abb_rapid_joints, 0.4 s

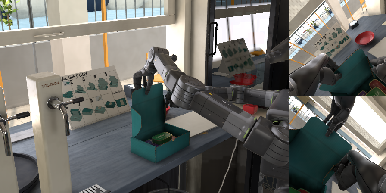R joints 79 33 -73 113 11 -97 78, 568 -135 187, 58 -15 -80, 77 -20 60, 0, tips 21 44 80, 18 45 123, 6 44 74, -10 40 66, -22 39 60. L joints 112 1 -94 46 93 -65 22, 637 -48 269, 7 -2 -100, -90 43 -7, 0, tips 15 -40 124, 21 -52 126, 3 -50 124, -13 -48 121, -27 -49 110. Torso joints 379. Base. Camera -117 1232 729, 48 -82 -31, -86 -50 -2
T_ROB_R: MoveAbsJ [79.3,32.5,-73.3,113.3,10.5,-97.0,78.2], vmax, fine, tool0;
T_ROB_R: g_MoveTo 0.0;
T_ROB_R: Set_thumb [21.2,43.9,80.5];
T_ROB_R: Set_index [17.8,44.6,123.2];
T_ROB_R: Set_middle [6.0,43.5,74.1];
T_ROB_R: Set_ring [-10.3,40.3,65.9];
T_ROB_R: Set_little [-22.3,38.7,60.0];
T_ROB_L: MoveAbsJ [112.4,1.5,-94.0,45.6,93.3,-64.6,21.8], vmax, fine, tool0;
T_ROB_L: g_MoveTo 0.0;
T_ROB_L: Set_thumb [15.2,-39.9,123.8];
T_ROB_L: Set_index [20.6,-52.3,126.2];
T_ROB_L: Set_middle [3.2,-50.0,124.0];
T_ROB_L: Set_ring [-12.7,-48.0,120.7];
T_ROB_L: Set_little [-27.4,-48.9,109.6];
Set_torso [378.5];
Set_base [0.0,0.0,0.0];

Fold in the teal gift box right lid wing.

T_ROB_R: MoveAbsJ [79.3,28.6,-76.0,105.9,4.0,-92.1,79.2], vmax, fine, tool0;
T_ROB_R: Set_thumb [21.1,44.6,80.4];
T_ROB_R: Set_index [17.9,44.9,123.0];
T_ROB_R: Set_middle [6.0,43.5,74.0];
T_ROB_R: Set_ring [-10.3,40.4,65.8];
T_ROB_R: Set_little [-22.3,38.7,59.9];
T_ROB_L: MoveAbsJ [112.1,1.4,-94.2,45.7,93.2,-64.6,21.8], vmax, fine, tool0;
T_ROB_L: Set_thumb [16.2,-73.9,105.8];
T_ROB_L: Set_index [18.6,-26.4,113.2];
T_ROB_L: Set_middle [4.7,-40.8,119.1];
T_ROB_L: Set_ring [-11.7,-45.0,119.7];
T_ROB_L: Set_little [-27.1,-49.6,109.6];
Set_torso [377.4];
